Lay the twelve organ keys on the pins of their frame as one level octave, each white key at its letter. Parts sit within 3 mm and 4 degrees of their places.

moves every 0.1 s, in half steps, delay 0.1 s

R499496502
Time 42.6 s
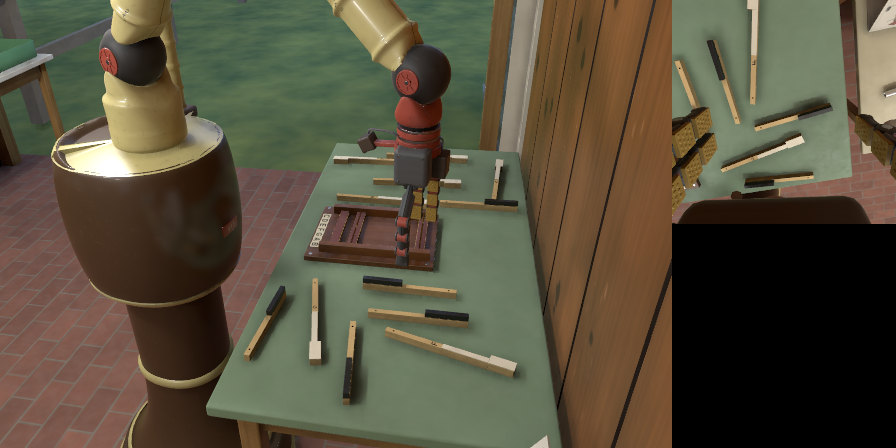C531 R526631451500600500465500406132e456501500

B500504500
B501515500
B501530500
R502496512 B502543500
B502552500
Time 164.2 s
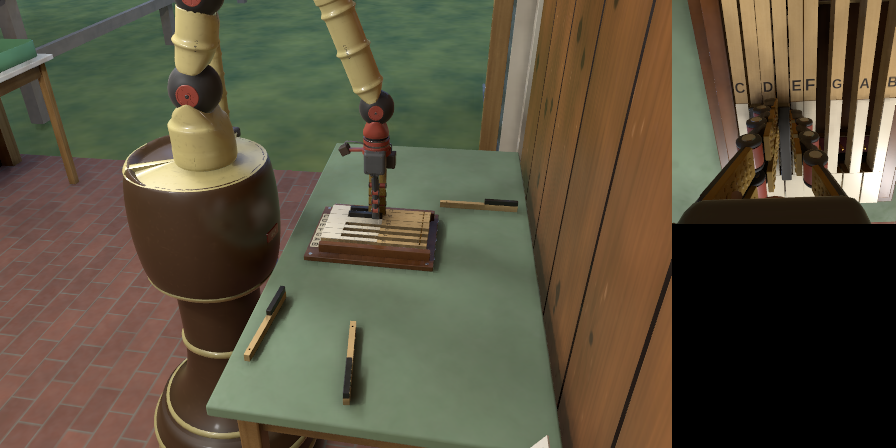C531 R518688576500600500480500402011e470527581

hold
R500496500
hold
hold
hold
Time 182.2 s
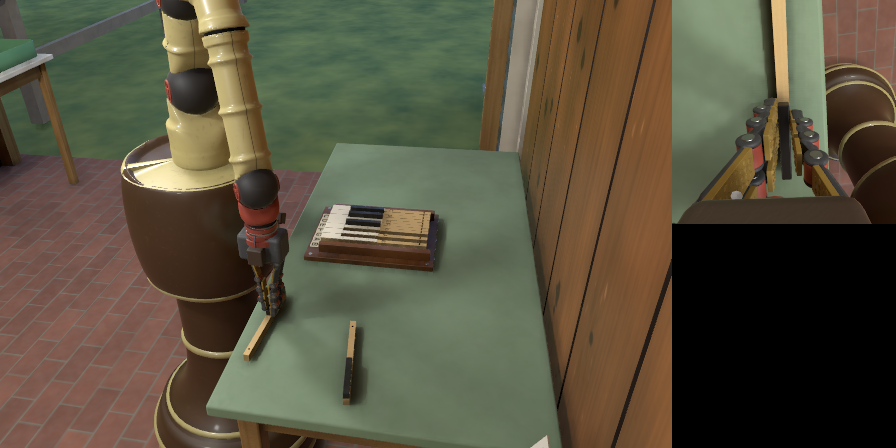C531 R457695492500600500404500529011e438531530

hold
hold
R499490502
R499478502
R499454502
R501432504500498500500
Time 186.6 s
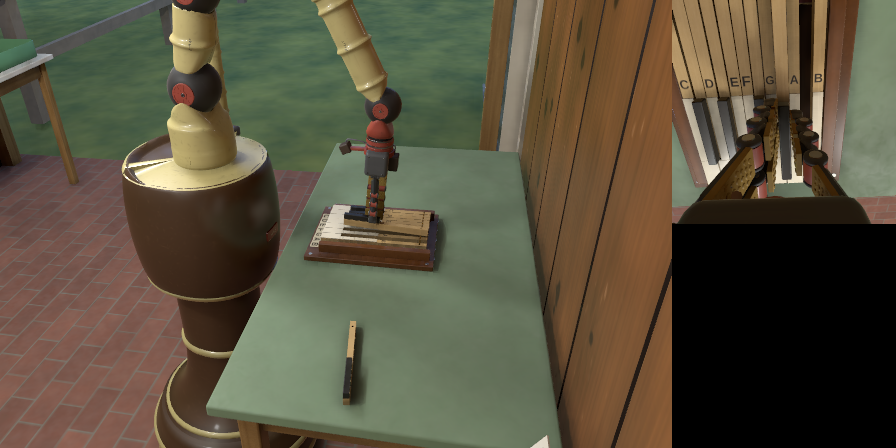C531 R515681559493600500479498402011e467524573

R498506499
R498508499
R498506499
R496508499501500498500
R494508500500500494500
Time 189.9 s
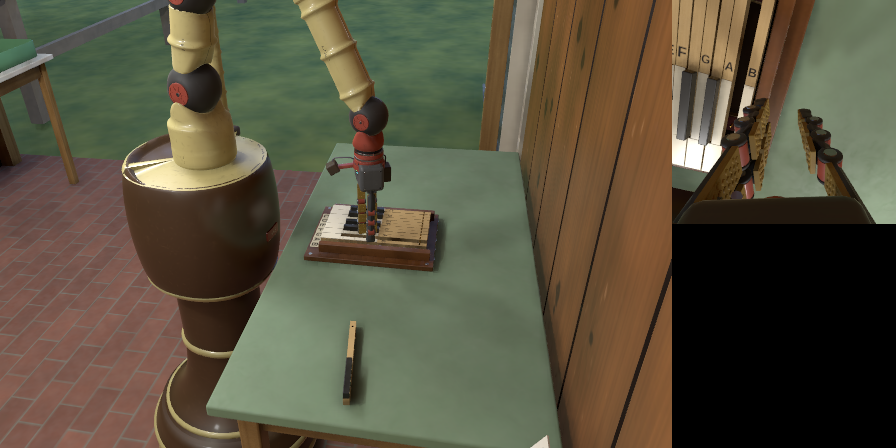C531 R511679534500600500517500401029e460523561

R481496372498444501500
R481498374498444501500
R481498374498444499500
R479498373496444499500
R479498373496444501500
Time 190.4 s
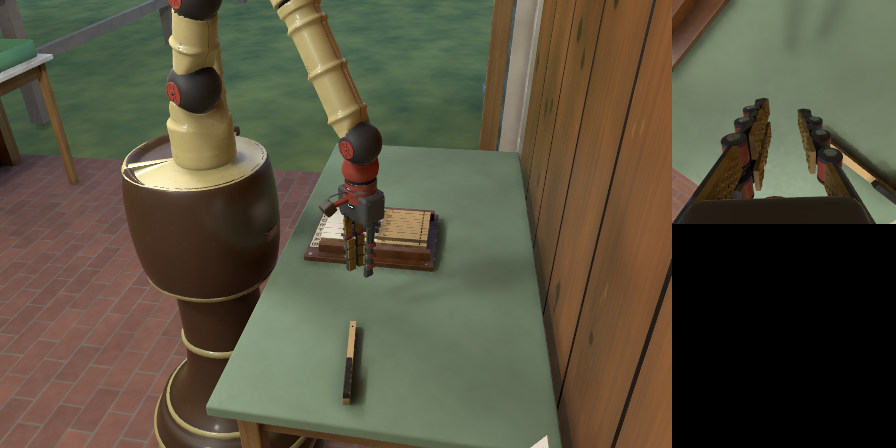C531 R506679500501600501564500423029e458527543

R481498374498444501500
R482498376498446501500
R480498377496446501500
R481498382496448501500
R485500402498456501500
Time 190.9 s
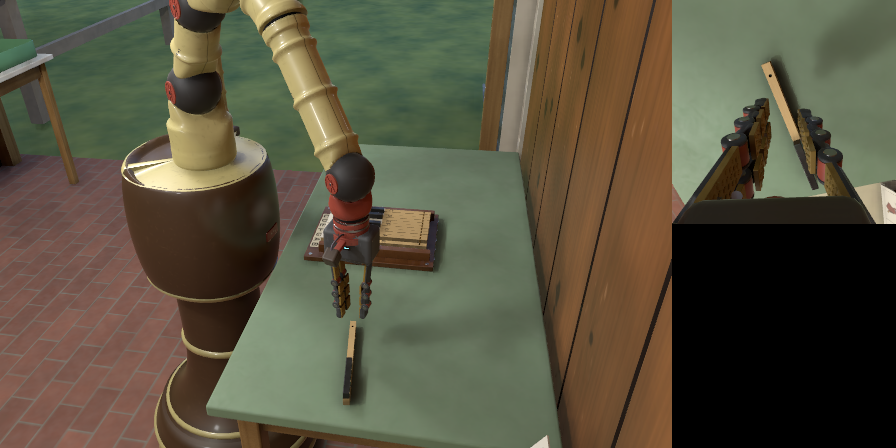C531 R500679465500600501593500464029e455536525

R489508428498466501500
R494522460498480499500
R497534484496492499500
R499530496
R499518502498498501500
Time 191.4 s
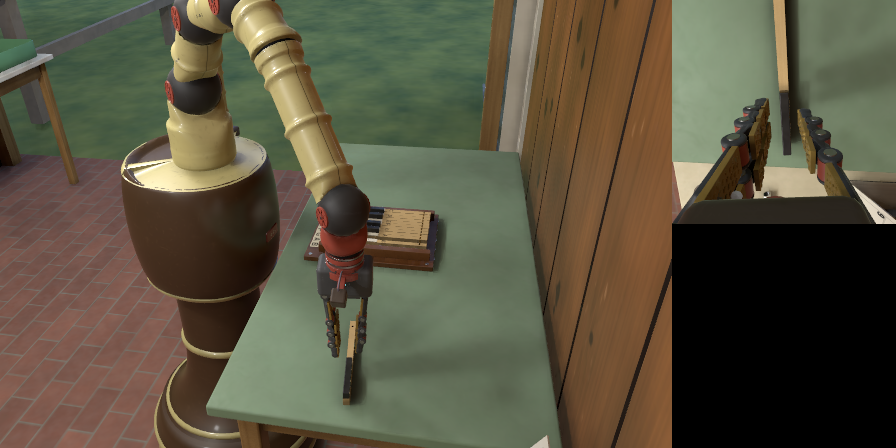C531 R497684448500600501599500490029e455545515

hold
hold
R499496502
hold
hold
hold
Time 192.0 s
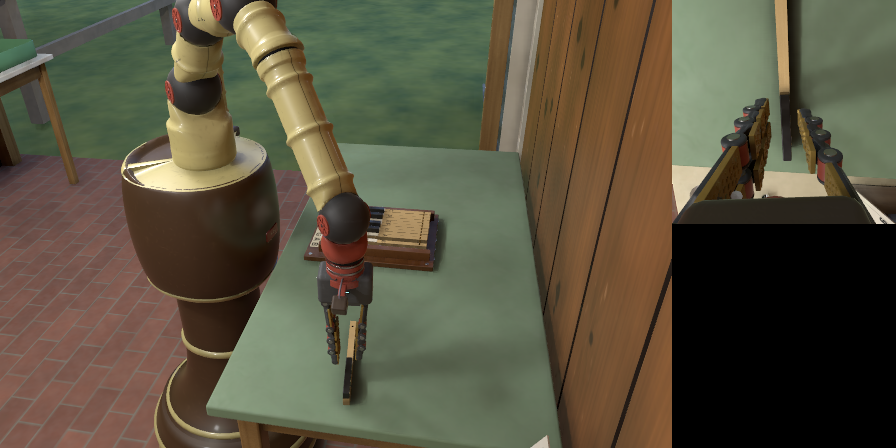C531 R497687448500600500600500491029e456547514

R499496504
R500496506
hold
R499496504
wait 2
R499510502
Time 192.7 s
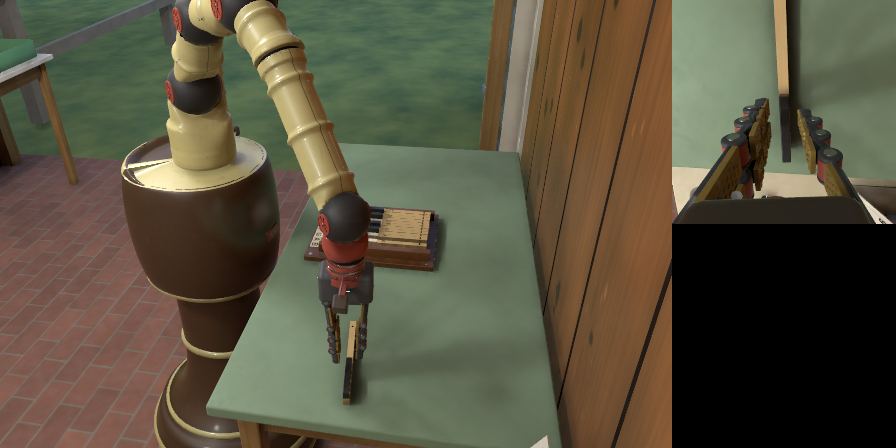C531 R497687449500600500600500491029e456547514

R499522502
R499528504
R501524502
R501518502
R499510502
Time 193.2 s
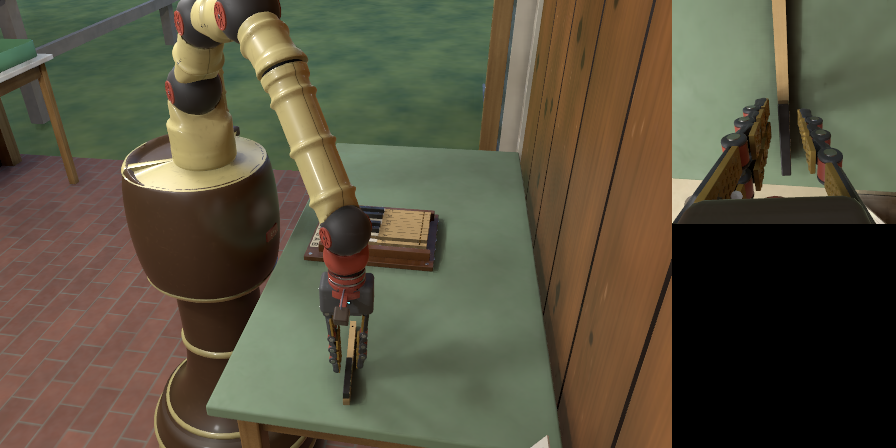C531 R498694449500600500600500491029e457551512

hold
hold
R499496502500502500471
hold
hold
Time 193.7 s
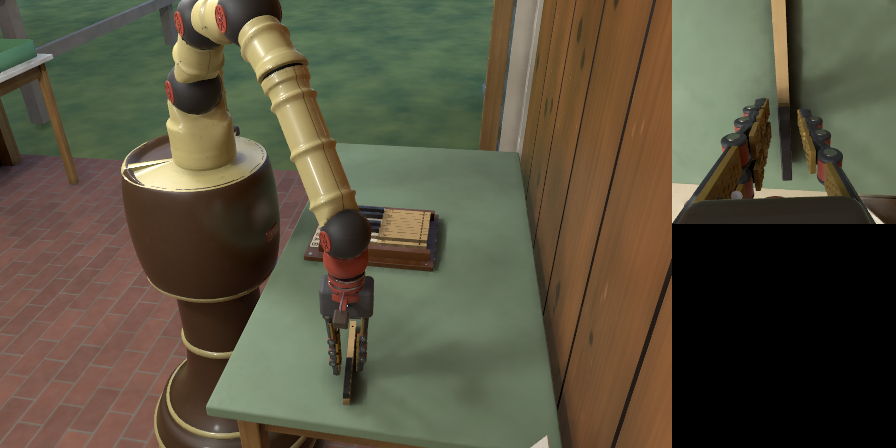C531 R497695449500600500599500490029e458552512

hold
hold
hold
hold
hold
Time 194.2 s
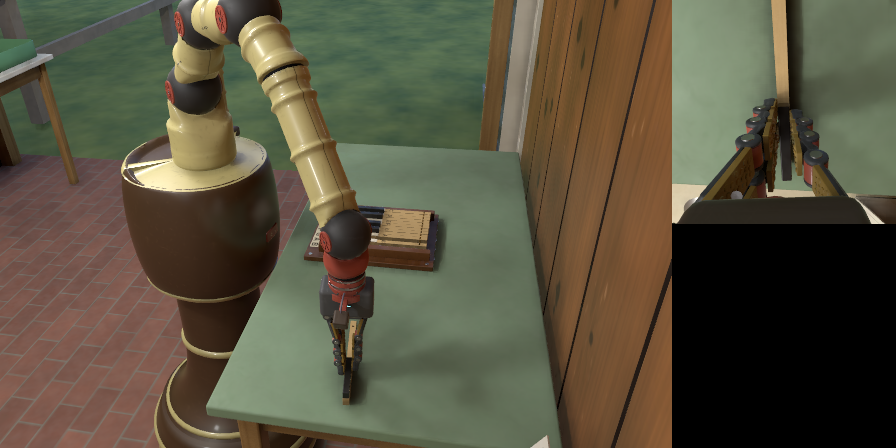C531 R498695449500600500599500490011e458552512

hold
hold
hold
hold
R499488502
R499476502
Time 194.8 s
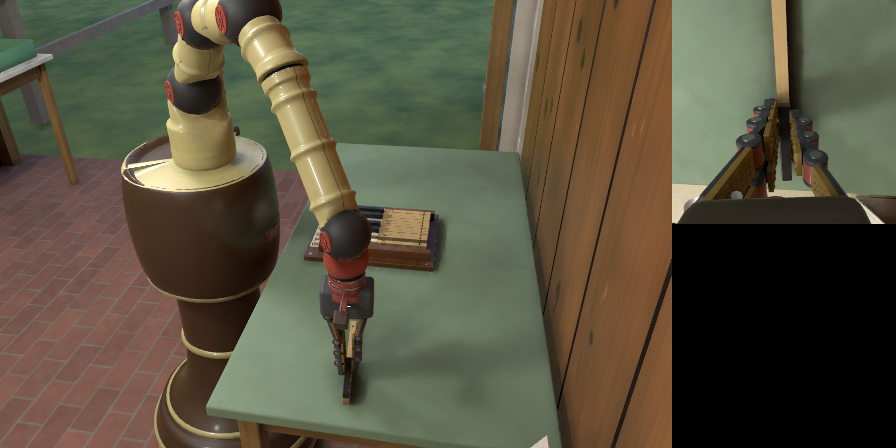C531 R498695449500600500599501490011e458552512

R499452502
R500430506
R501416518500508500500
R505420538500516500500
R510444568500530500500
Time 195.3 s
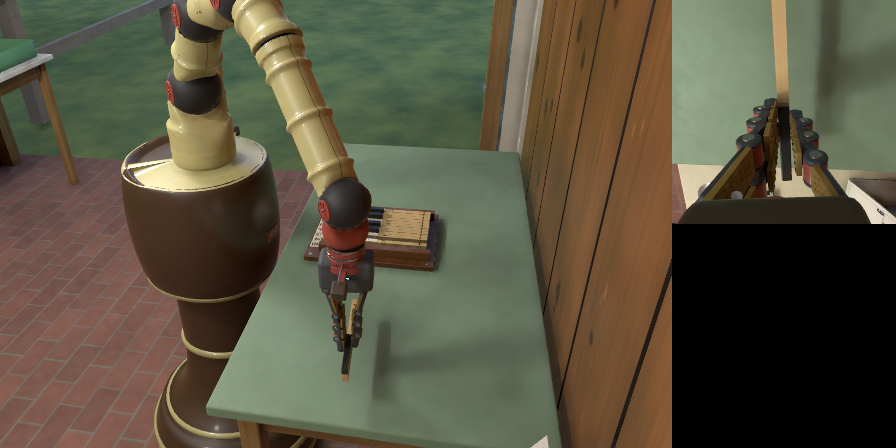C531 R498679451500600500599500486011e455543517

R514468596498544501500
R516486616498552501500
R518492624500556500500
R518498628501558502500
R518496628501560502500
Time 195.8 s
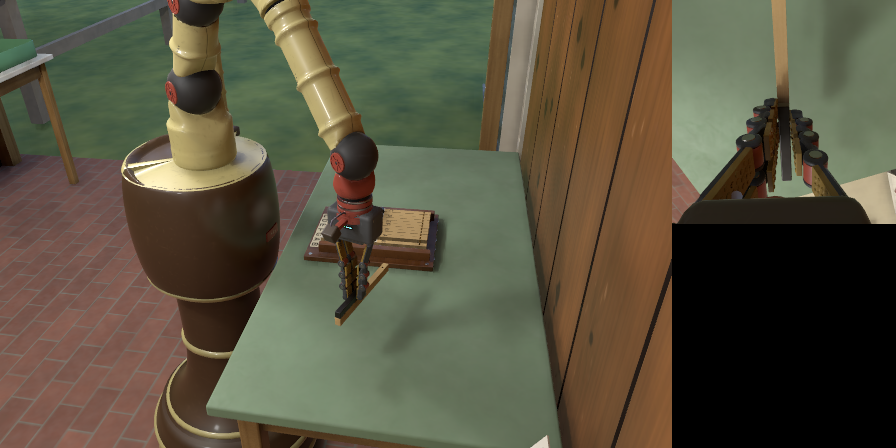C531 R503674479499600497583499445011e455530534

R518496628500560500500
R518496628500560500500
R518496628501558502500
R518498628501558502500
R518498628502560501500
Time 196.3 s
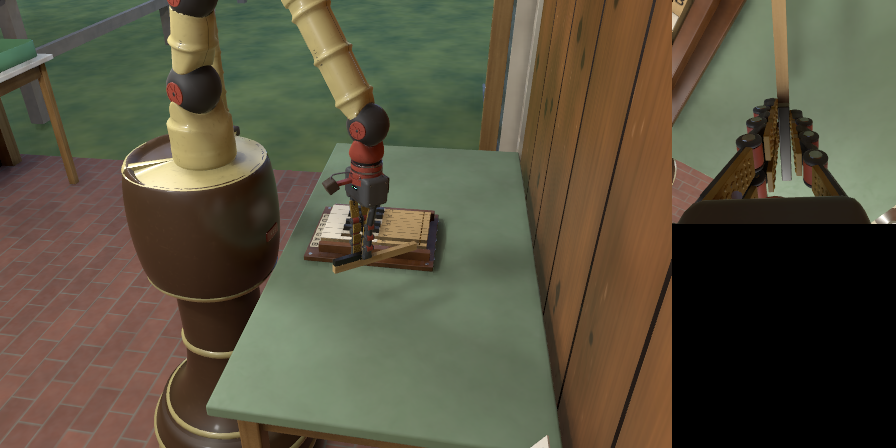C531 R508673513496600496542499409011e457523552

R519496626502560501500
R518496622502558501500
R516498616502554501500
R512500595502544501500
R510504568502532499500
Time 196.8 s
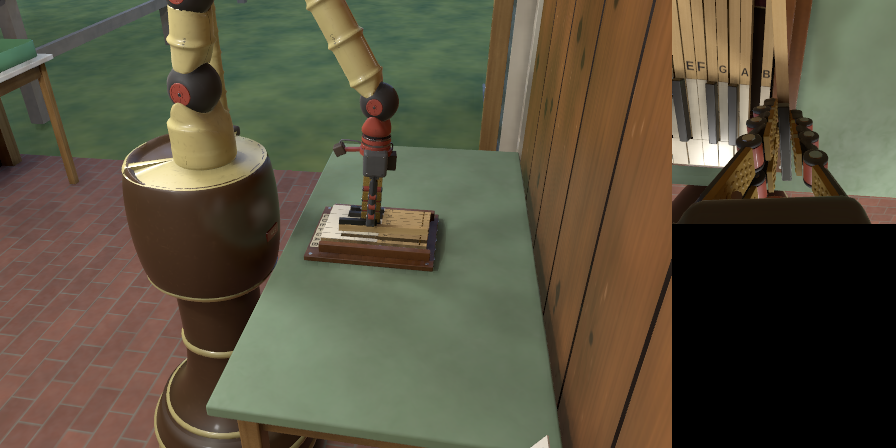C531 R513674546493600498491498400011e460521567

R505516536504518499500
R502526514504508499500
R500526500
R498516499
R496506499
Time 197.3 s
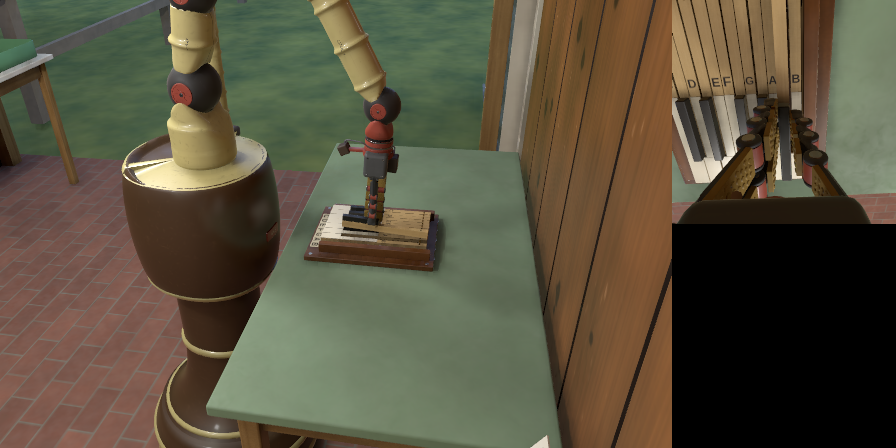C531 R515679553493600501479499402011e464523570

hold
hold
hold
R499498498
hold
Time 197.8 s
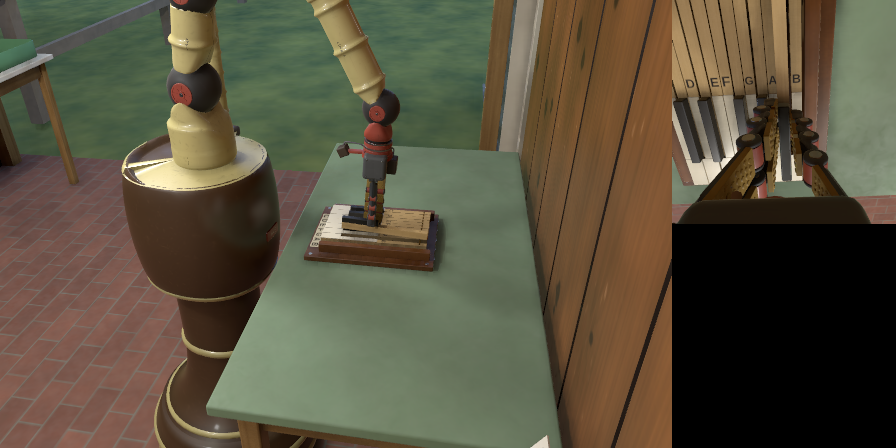C531 R514680553493600501479499402011e464524570

hold
R497498497
R496498495
hold
hold
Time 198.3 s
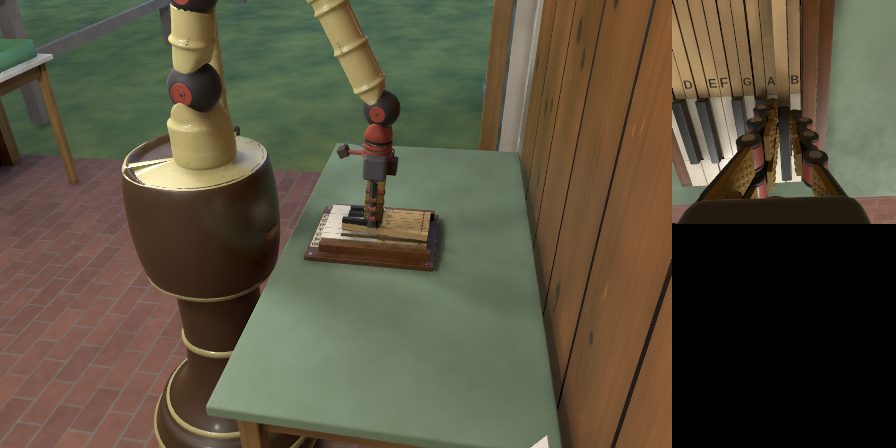C531 R514680552493600501479499402011e465524569

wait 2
R500498500
R500500500
R498502501
R496504499
R496504499
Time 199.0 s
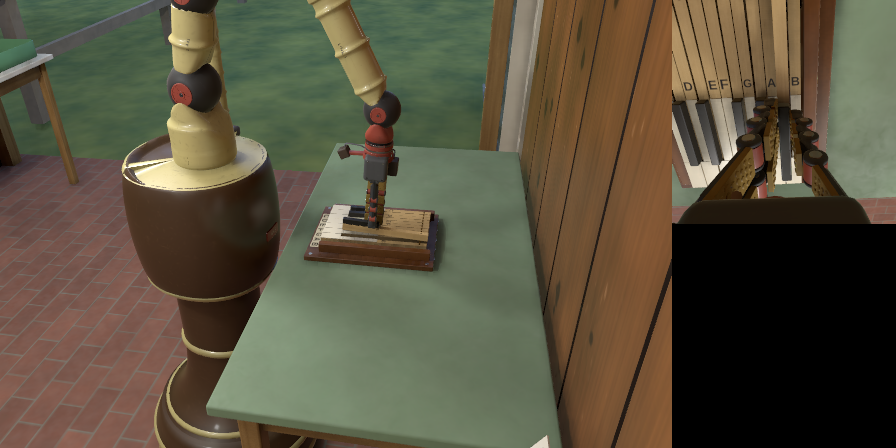C531 R515681552493600501479499402011e465524569

R498506499
R498506499
R498506499
R498506499
R498508499499500496500
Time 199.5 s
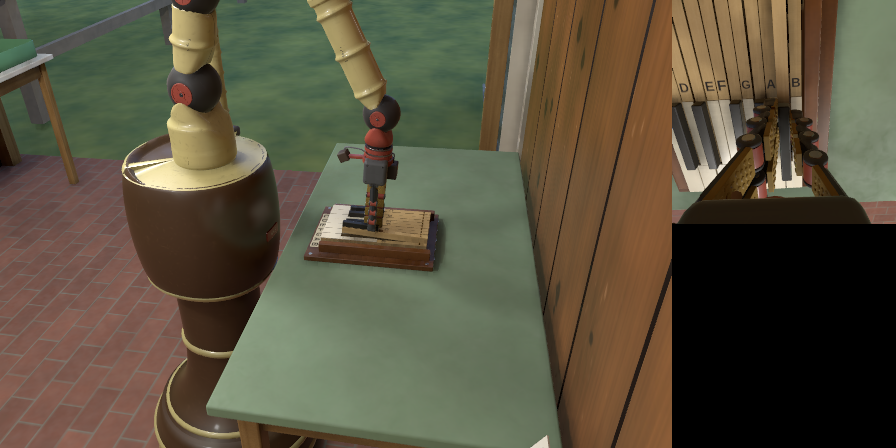C531 R515683552493600501479499402011e467526569

R496510499498500494500
R496512499500500492500
R496512499500500492500
R496510499498500494500
R496508499499500496500
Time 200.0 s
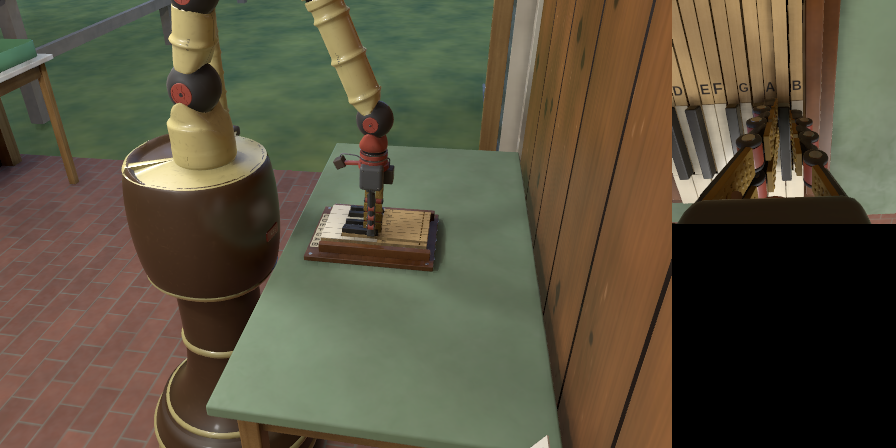C531 R514687552498600500479499402011e467527569

R496504499
hold
hold
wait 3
R496496501
hold
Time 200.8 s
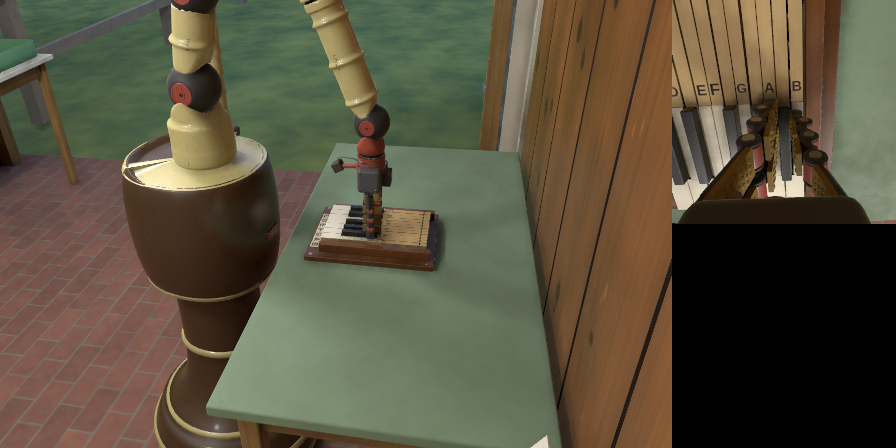C531 R514688552500600499479499402011e467527568

hold
R496498499500500500510
R496498499500500500504
hold
hold
hold
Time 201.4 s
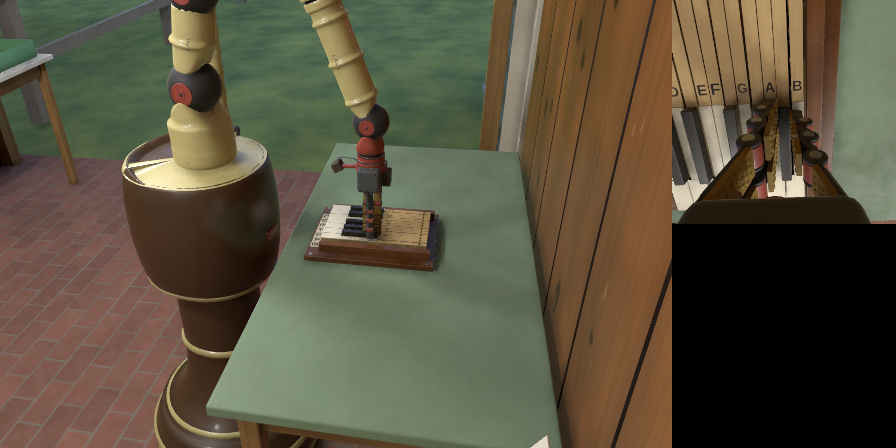C531 R514688553500600499479499402011e467527569

hold
hold
hold
R499492498
R499484498
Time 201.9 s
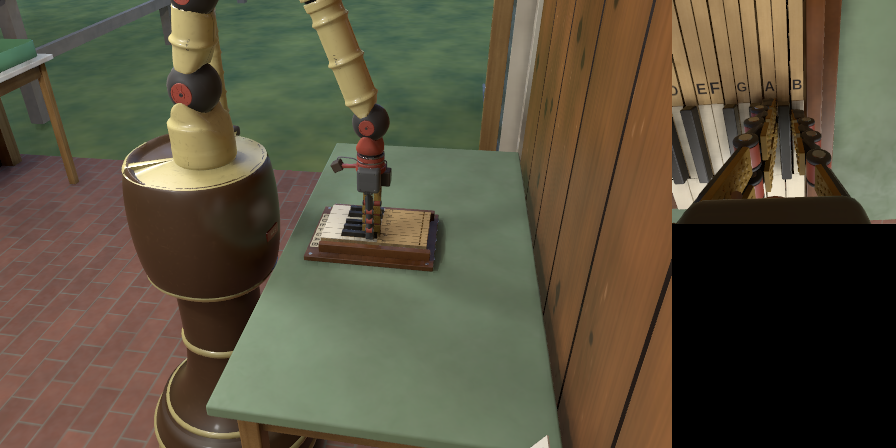C531 R513688553500600499479499402015e467527569

R498466501
R494450502499500498540
R486438510500500500540
R475432522502500499540
R460430539502500499540
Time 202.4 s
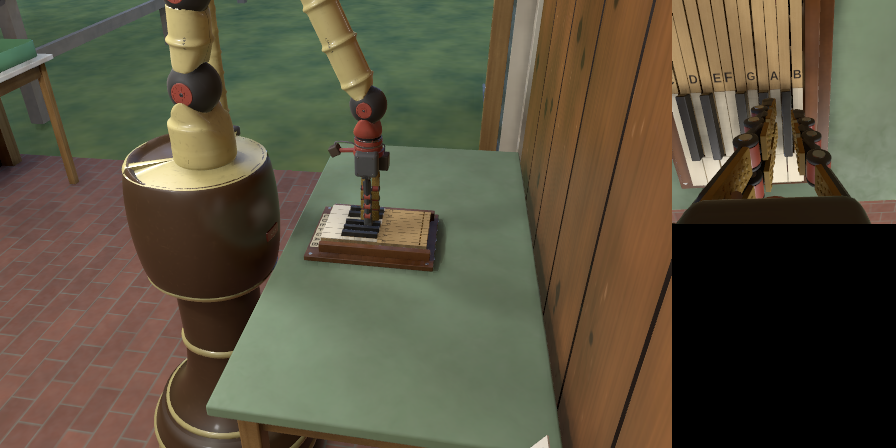C531 R512677554500600499479499402015e460521571

R445432552501500502540
R442436557501500502540
R448444551502500501540
R464462534502500501540
R482480516502500501540
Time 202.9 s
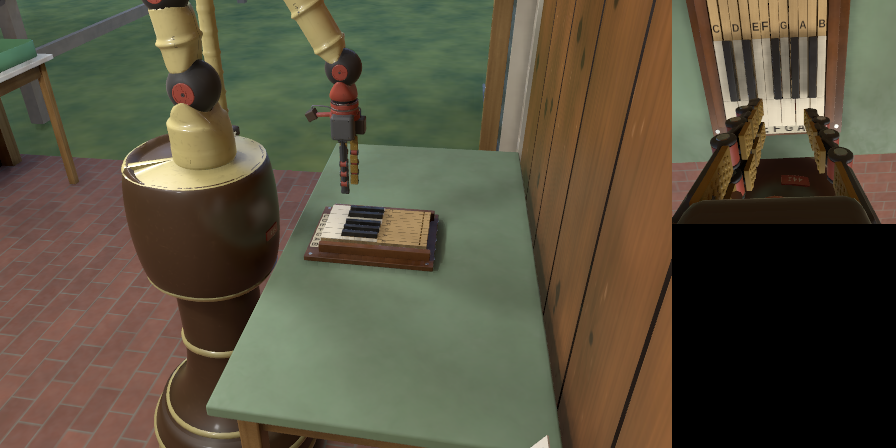C531 R499661568501600499479499402046e438509581

R493492504502500501540
R498496499501500502540
R498496499501500502540
R496498501500500500540
R496498499500500500540
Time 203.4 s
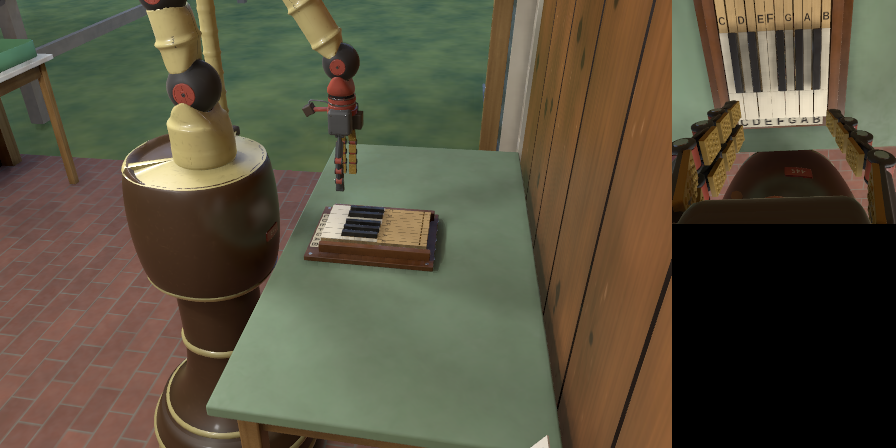C531 R498660569500600500479500402090e435508582

R496498499500500500537
hold
hold
hold
R498496499
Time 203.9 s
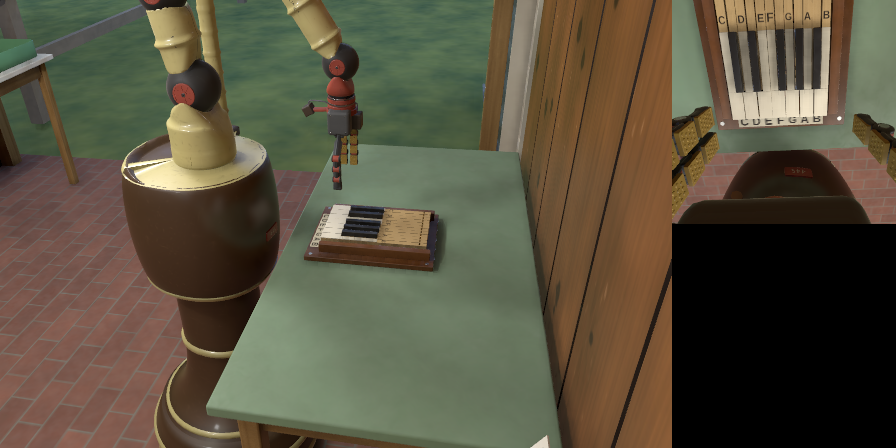C531 R498660569500600500479500402132e435508582

hold
hold
hold
hold
hold
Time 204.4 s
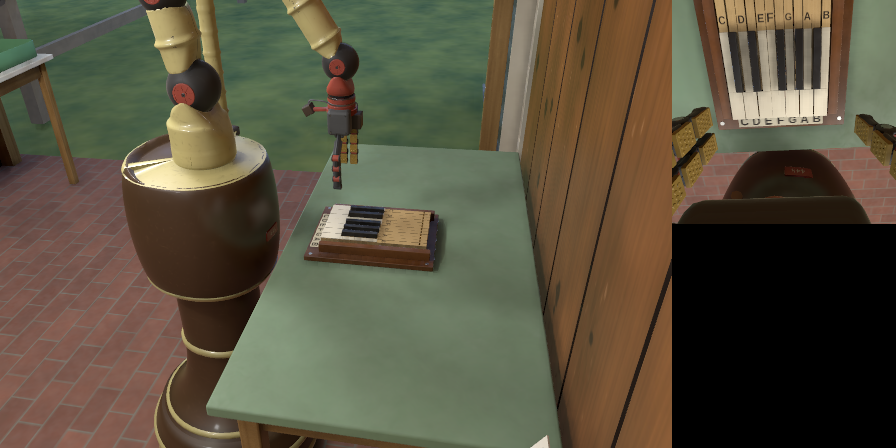C531 R498660569500600500479500402132e435508582

hold
hold
hold
hold
hold
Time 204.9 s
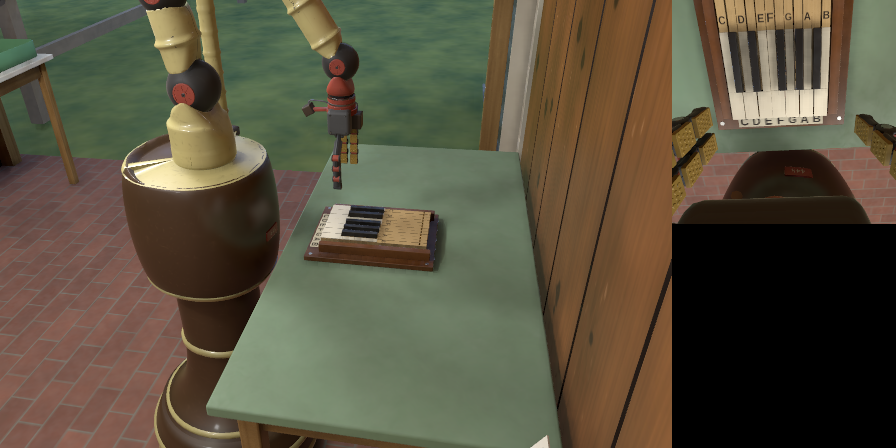C531 R498660569500600500479500402132e435508582

done
